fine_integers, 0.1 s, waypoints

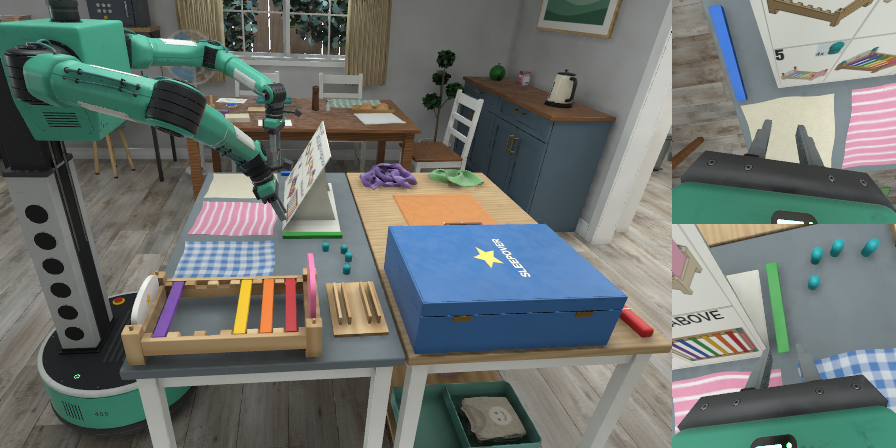R 632 -150 88, 42 -1 -91, -1 -100 1, 36. L 602 294 158, -1 1 -100, -31 -95 0, 36. Base. Camera 654 -1350 688, 11 88 -47, 99 -10 4
63206,-15022,8805,30570,-48,6716,3596,60155,29405,15795,-30981,4893,121,3595,0,0,0

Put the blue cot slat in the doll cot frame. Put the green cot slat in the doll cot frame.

64139,-15025,6969,30598,45,6759,3596,64738,35195,15046,-31263,2673,80,3595,0,74,3
